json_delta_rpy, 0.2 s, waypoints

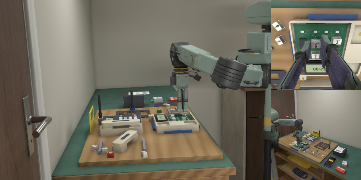R 527 -42 84, 0 0 -100, 0 100 0, 19. Base. Camera 745 1412 436, -1 -98 -18, -100 2 -5

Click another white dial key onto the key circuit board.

{"arm": {"position": {"x": 0.0, "y": 0.0, "z": -7.1}, "rotation": {"roll": 0.0, "pitch": 0.0, "yaw": 0.1}, "grip": 0.11}}
